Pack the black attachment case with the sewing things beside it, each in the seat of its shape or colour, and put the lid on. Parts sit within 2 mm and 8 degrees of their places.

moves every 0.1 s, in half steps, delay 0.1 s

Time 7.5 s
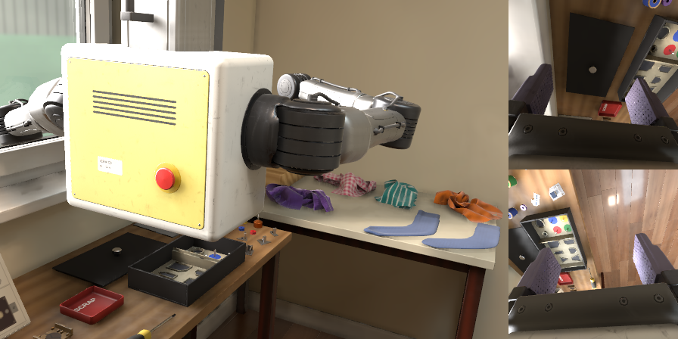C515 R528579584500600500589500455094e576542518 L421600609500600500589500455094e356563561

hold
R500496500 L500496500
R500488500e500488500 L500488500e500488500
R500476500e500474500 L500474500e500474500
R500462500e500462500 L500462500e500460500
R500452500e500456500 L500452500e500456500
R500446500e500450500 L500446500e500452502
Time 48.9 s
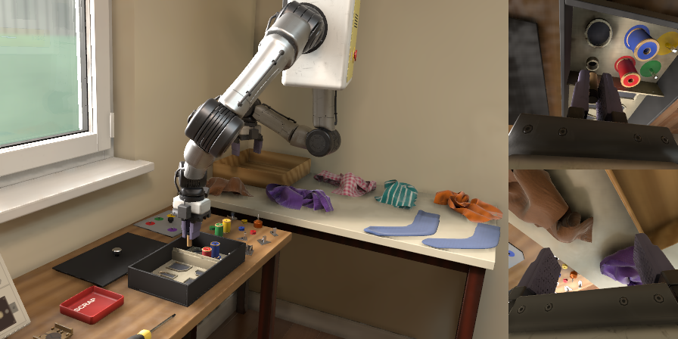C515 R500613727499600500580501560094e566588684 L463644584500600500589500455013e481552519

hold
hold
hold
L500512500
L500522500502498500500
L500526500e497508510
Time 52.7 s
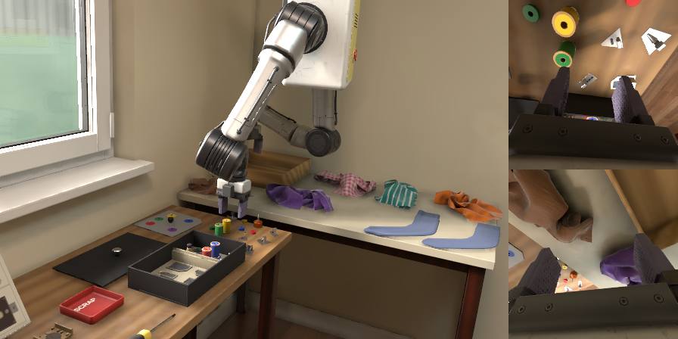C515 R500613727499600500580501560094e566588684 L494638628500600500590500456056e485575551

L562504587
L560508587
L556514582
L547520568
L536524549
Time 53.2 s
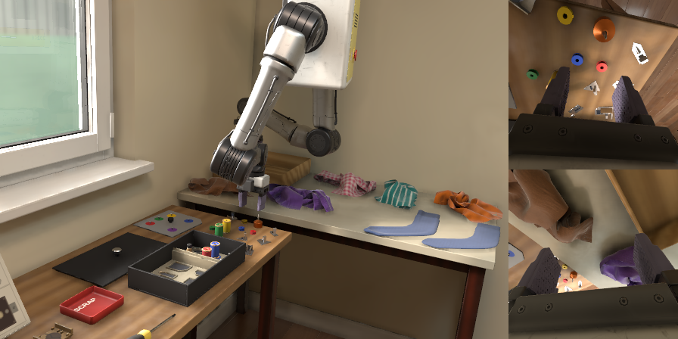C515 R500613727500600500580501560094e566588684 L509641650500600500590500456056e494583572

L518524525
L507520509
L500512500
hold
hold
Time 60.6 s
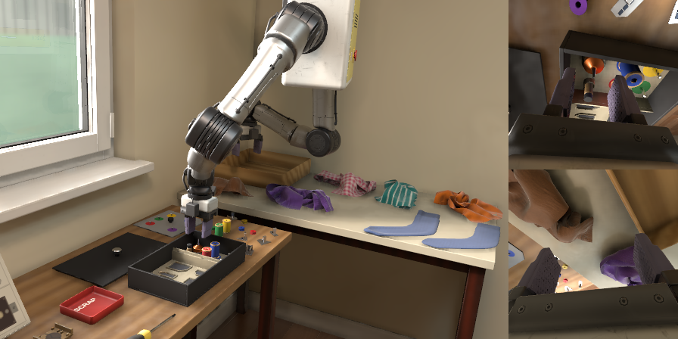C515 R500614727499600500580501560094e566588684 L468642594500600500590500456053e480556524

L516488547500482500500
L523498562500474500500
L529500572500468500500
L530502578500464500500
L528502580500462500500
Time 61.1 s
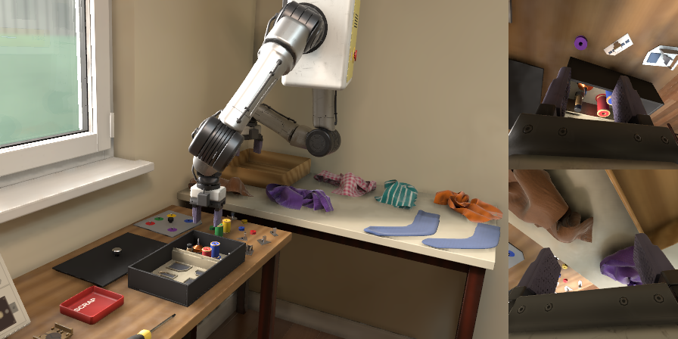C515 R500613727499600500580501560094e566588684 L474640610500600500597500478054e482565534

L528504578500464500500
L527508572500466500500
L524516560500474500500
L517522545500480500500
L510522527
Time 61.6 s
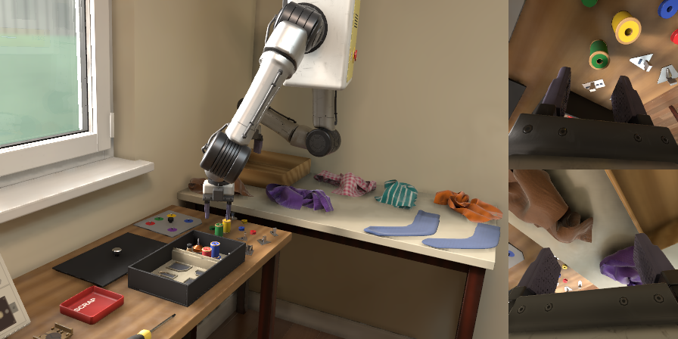C515 R500613727499600500580501560094e566588684 L480643627500600499600500504054e487575549

L505520510502496500500
L502512500
hold
L498500500
hold
L500502500
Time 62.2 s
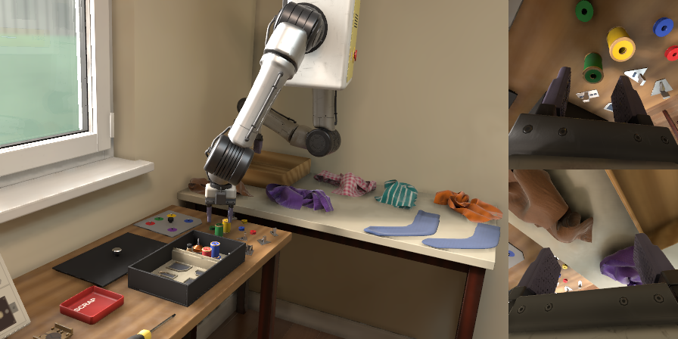C515 R500613727499600500580501560094e566588684 L481646628500600500600500506054e488576550

L500512500
L500524500500500500484
L500528500
L502524500
L500514502
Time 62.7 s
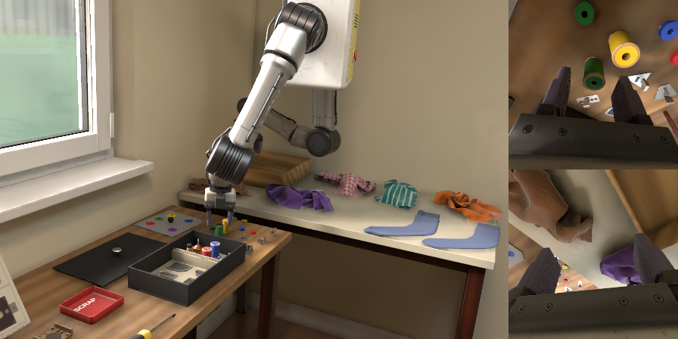C515 R500613727499600500580501560094e566588684 L480650628500600500600500506050e489577552

hold
L500500500
L500500498500500500462
hold
L500500500
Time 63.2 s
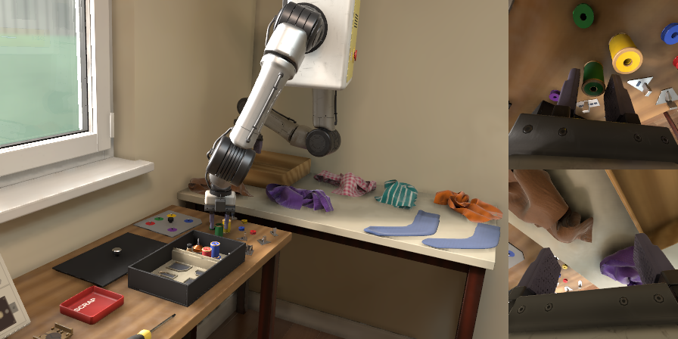C515 R500614727499600500580501560094e566588684 L481652628500600500600500506027e489577552

hold
L500498500
L500488500
L500474500e488492493
L500456494500492500500
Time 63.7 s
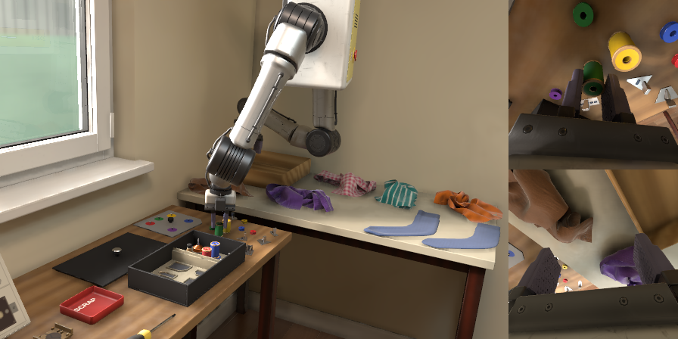C515 R500613727499600500580501560094e566588684 L481649628500600500600500506026e488577551

L501444488500484500500
L502440472500474500500
L505442458500468500500
L504452442498464500500
L507464432498462500500
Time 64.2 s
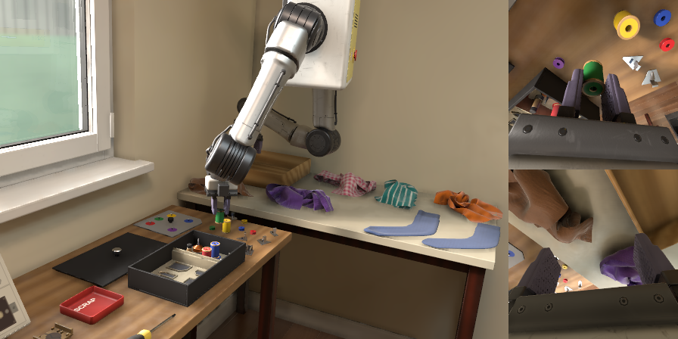C515 R500614727499600500580501560094e566588684 L481635620500600500596500528026e490573540

L508476426500462500500
L508484422500462500500
L508492420500462500500
L508498420500462500500
L508502420500462500500
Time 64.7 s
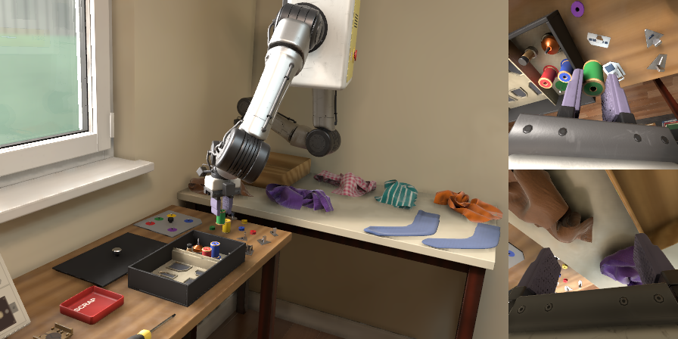C515 R500613727499600500580501560094e566588684 L483631601500600500581500559026e498565523

L506502422500462500500
L506504422500462500500
L508508422500462500500
L510514425500464498500
L507518430500466500500e515458461
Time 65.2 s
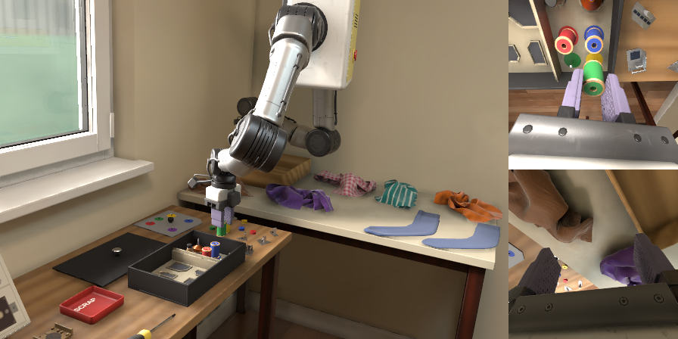C515 R500614727499600500580501560094e566588684 L485633581500600500557500582026e505554509

L504528444500474500500
L503538458500482500500
L504536476
L503526492
L500512500
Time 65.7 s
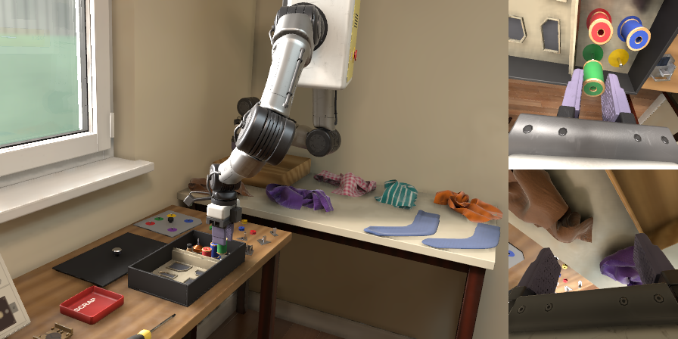C515 R500614727499600500580501560094e566588684 L486640571500600500545500589026e508551506

L500504502
hold
hold
L500510498500498500500
L500520498
L500524500
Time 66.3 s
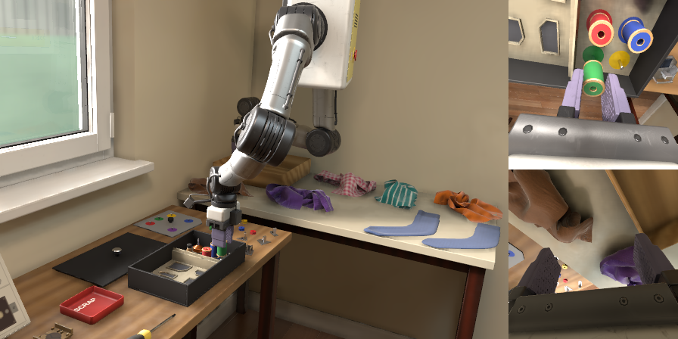C515 R500613727499600500580501560094e566588684 L486642571500600500544500590026e508552507

L500522500
L500522500
L500524500
L500522500
L500518500
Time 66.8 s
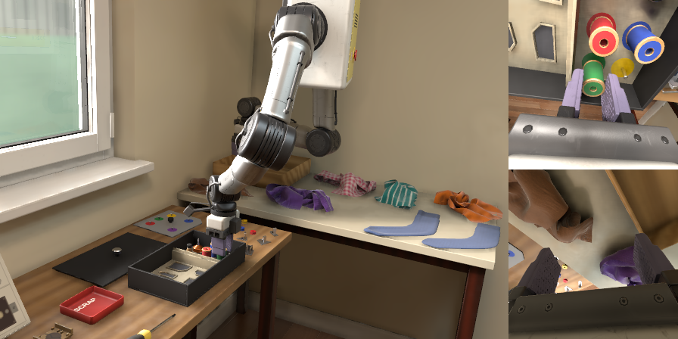C515 R500613727499600500580501560094e566588684 L486648571500600500544500590026e509555509

L500510500
L500504500
hold
hold
L500500500500500500510
L500500500500500500505
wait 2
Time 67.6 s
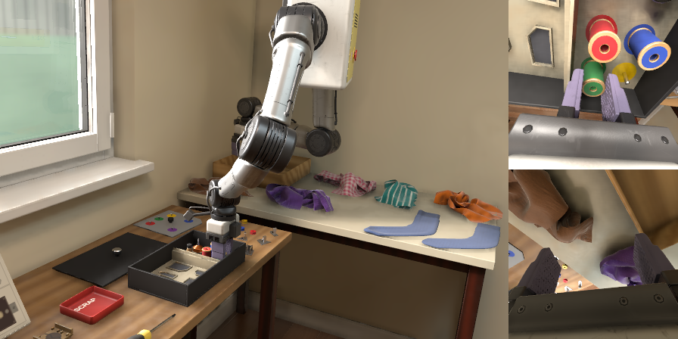C515 R500614727499600500580501560094e566588684 L486650572500600500544500590027e509556509

hold
hold
hold
hold
L500492500
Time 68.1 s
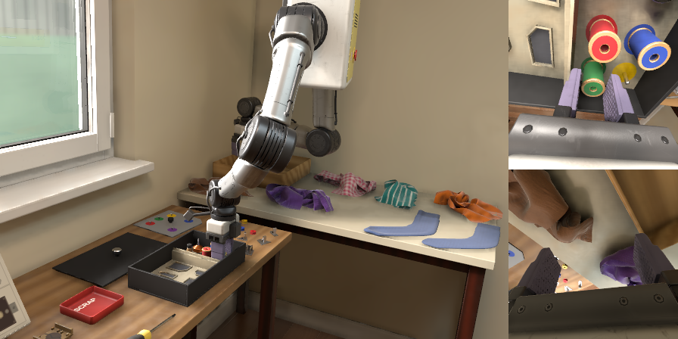C515 R500613727499600500580501560094e566588684 L486650572500600500544500590031e509556509

L500478500
L500464506
L501458518
L501462538500506500523
L499472562500514500500
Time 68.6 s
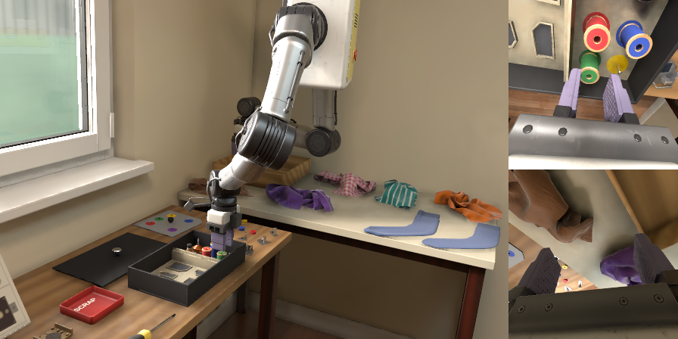C515 R500614727499600500580501560094e566588684 L486642575500600500546500589031e508554508

L500482582500522500500
L499490594500530500500
L500494600500536500500
L500498602500540500500
L500500604500540500500
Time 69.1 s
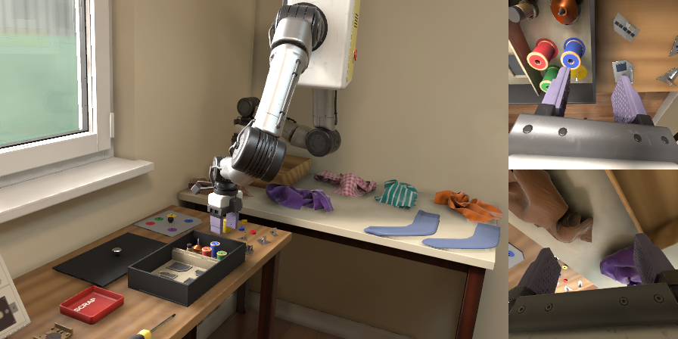C515 R500613727499600500580501560094e566588684 L486639598500600500568500574054e504567523

L500500602500540500500e464544582
L500502602500538500500e461540585
L498504602500538500500
L500506600500538500500
L501508592500536500500
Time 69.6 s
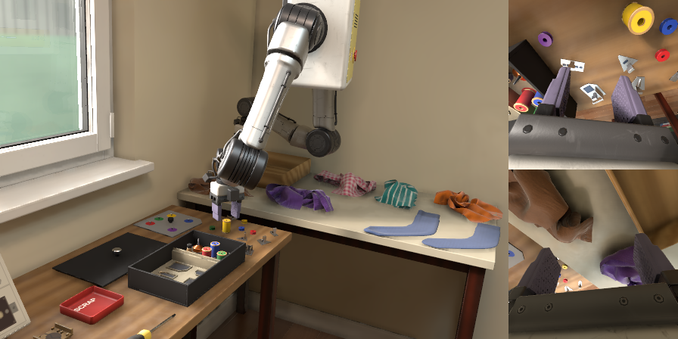C515 R500613727499600500580501560094e566588684 L486640624500600500589500546054e495577545

L500514578500528500500
L499520564500520500500
L501524544
L500522522502504500500
L502516504
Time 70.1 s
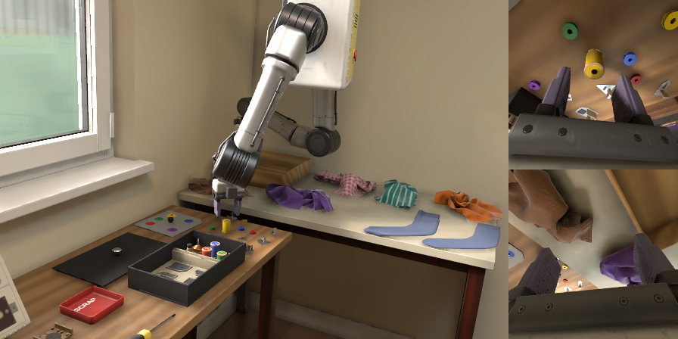C515 R500613727499600500580501560094e566588684 L486645639500600500595500532054e493581559

L500508498
L500502500500500500500
hold
hold
L500514500
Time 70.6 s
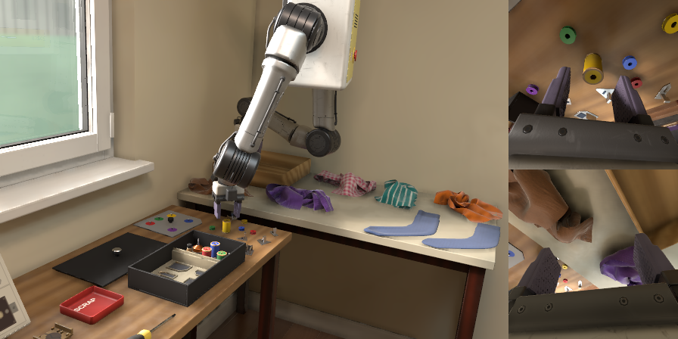C515 R500613727499600500580501560094e566588684 L486646639500600500595500531054e493581560

L500526500500500500484
L500528500
L500522498
hold
L500504500
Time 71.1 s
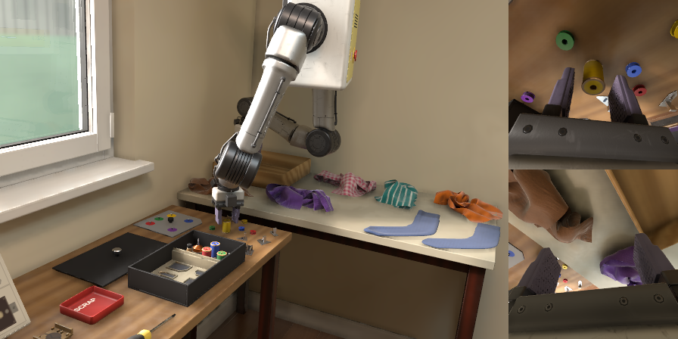C515 R500613727499600500580501560094e566588684 L486652639500600500595500531038e494582561

hold
L498500500500500500462
hold
L500500500
hold
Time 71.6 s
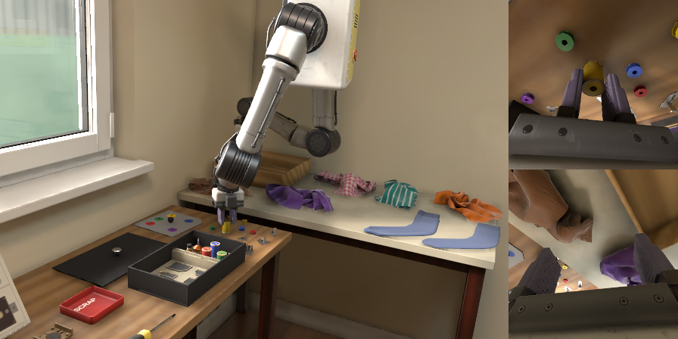C515 R500613727499600500580501560094e566588684 L486652639500600500595500531026e494582561

L500492500
L500478500
L500460496500504500500
L501444488500512500500
L502436472500522500500
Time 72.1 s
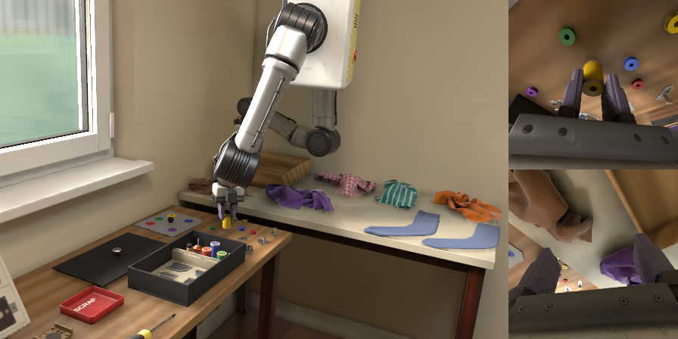C515 R500613727499600500580501560094e566588684 L486644638500600500596500528026e492580558

L503436454498528500500
L505446432498534500500e469462431
L506460416500536500500
L509476406500538498500
L509488400498538498500
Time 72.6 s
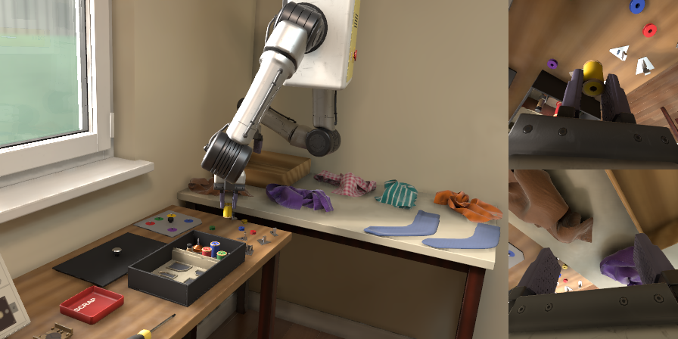C515 R500613727499600500580501560094e566588684 L488632620500600500600500499026e486571540

L509494400500538500500
L509498400500540500500
L509502400500540500500
L507504404500536500500
L507510410500530500500
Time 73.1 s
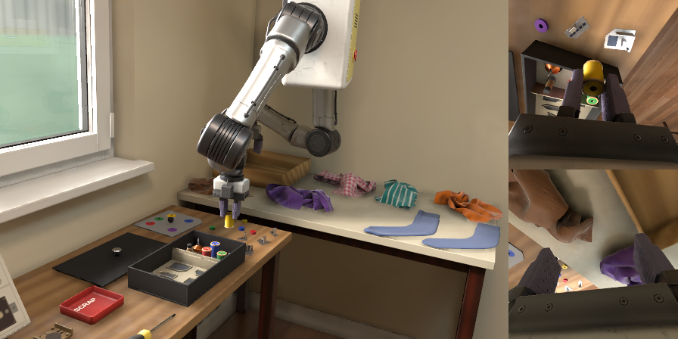C515 R500613727499600500580501560094e566588684 L490631595500600500594500465026e487556519

L508518418498522500500
L507528438498514500500
L505538464
L501538486
L500530496
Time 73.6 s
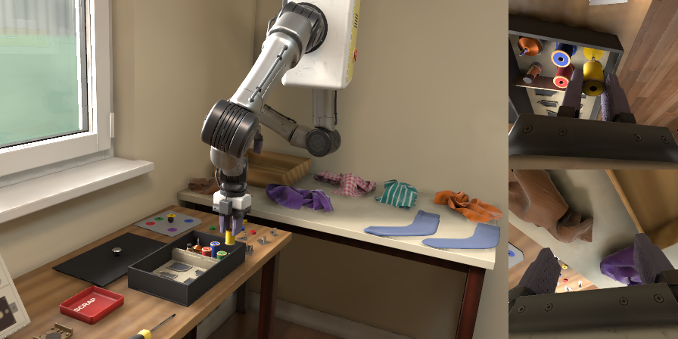C515 R500614727499600500580501560094e566588684 L491639582500600499589500455026e489550512

L498516498
L500506500
hold
hold
hold
L500510500
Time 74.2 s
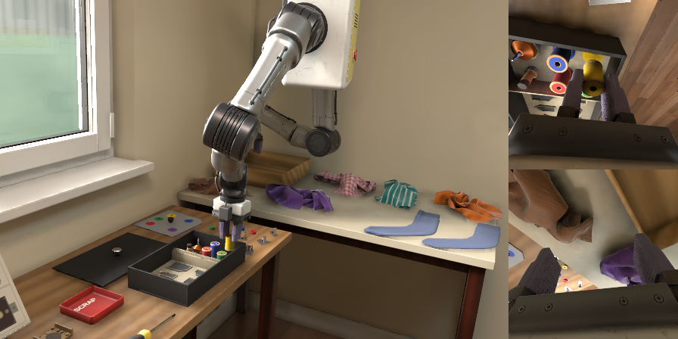C515 R500613727499600500580501560094e566588684 L491641582500600499589500455026e490551513

L500520500502500498500
L500526500
L500524500
L500522500
L500520500
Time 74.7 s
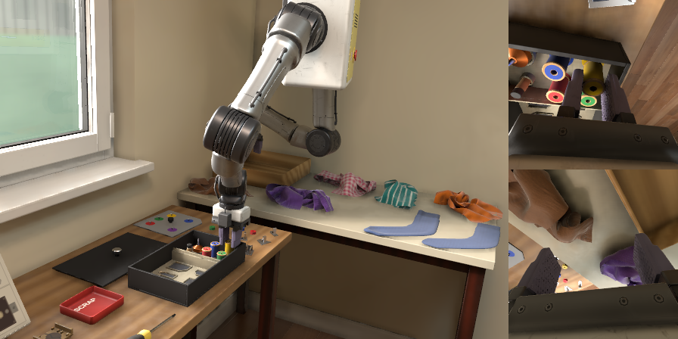C515 R500613727499600500580501560094e566588684 L491647582501600500589500455026e490553515

L500520500
L500518500
L500512500
hold
hold
